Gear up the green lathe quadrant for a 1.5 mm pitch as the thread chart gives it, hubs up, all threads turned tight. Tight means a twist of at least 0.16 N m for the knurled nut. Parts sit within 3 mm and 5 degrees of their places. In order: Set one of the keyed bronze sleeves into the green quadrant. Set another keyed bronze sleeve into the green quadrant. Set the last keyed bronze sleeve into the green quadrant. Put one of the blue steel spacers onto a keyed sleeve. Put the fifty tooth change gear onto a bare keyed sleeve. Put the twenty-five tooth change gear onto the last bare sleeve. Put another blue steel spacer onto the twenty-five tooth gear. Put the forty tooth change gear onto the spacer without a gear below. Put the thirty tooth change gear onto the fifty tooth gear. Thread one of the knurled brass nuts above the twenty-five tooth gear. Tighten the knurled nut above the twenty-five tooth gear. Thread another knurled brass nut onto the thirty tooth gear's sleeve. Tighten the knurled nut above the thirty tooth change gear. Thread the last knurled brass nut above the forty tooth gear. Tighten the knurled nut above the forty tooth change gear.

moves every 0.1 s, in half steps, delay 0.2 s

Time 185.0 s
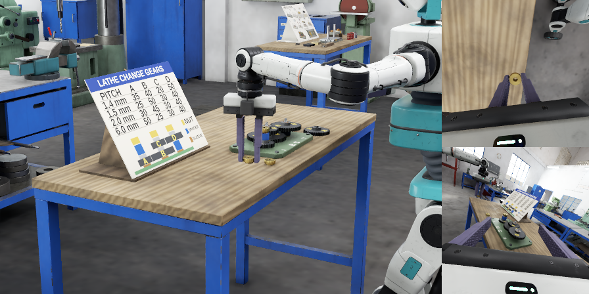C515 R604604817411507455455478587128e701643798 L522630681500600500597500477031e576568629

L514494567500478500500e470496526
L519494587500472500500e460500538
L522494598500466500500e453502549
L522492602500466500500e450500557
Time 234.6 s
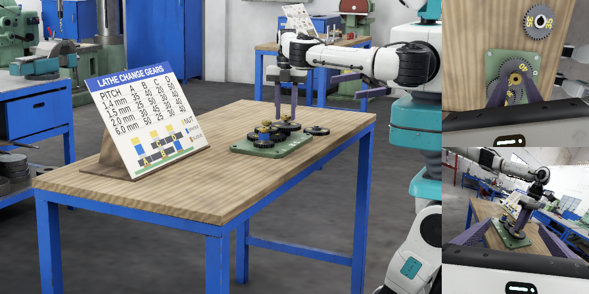C515 R604604817411507455455478587128e701643798 L556630808500600500600500495039e562565733

L500500500500396502500
L500500500500396502500
L500500500500398500500
L500500500500398500500
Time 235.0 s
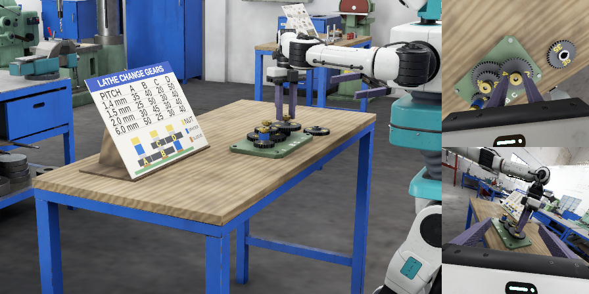C515 R604604817411507455455478587128e701643798 L556630808500600500575500567039e562565733

L500500500500398500500
L500500500500398500500
L500500500500396500500
L500500500500396500500
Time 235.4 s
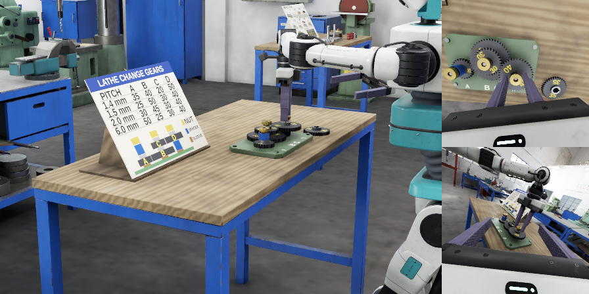C515 R604604817411507455455478587128e701643798 L556630808500600500507500600039e562565733

L500500500500398500500
L500500500500398500500
L500500500500404500481
L500500500500438500500
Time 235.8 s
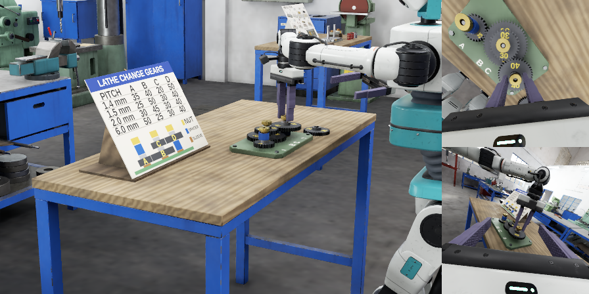C515 R604604817411507455455478587128e701643798 L556630808500600500434500575039e562564733

L500500500500476500500
hold
hold
L498500500500500500500
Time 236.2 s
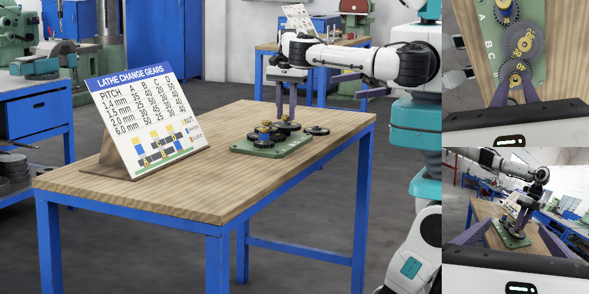C515 R604604817411507455455478587128e701643798 L556630808500600500411500545031e562564733

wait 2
L498500500500544500500
L498500500500586500500
L498500500500602500500
L500500500500604500500
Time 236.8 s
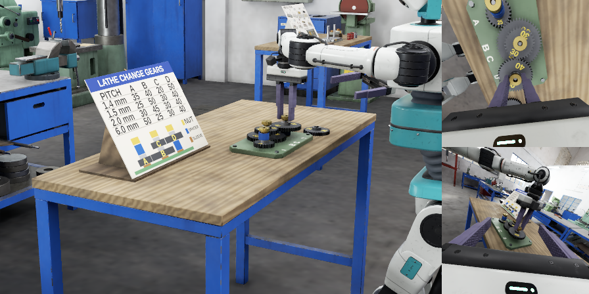C515 R604604817411507455455478587128e701643798 L556630808500600500430500571031e562564733

L500500500500604500500
L500500500500602500500
L500500498500602500500
L500500498500604500500
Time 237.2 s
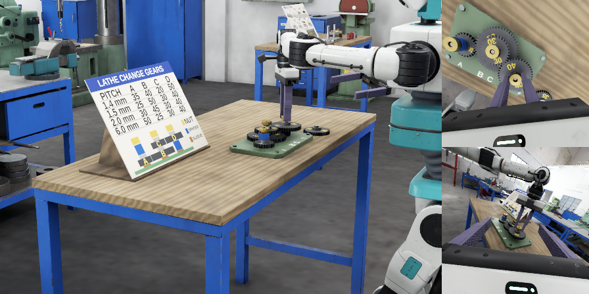C515 R604604817411507455455478587128e701643798 L556630808500600500500500600031e562565733

L500500498500604500500
L500500498500602500500
L500500498500602500500
L498500496500604500500
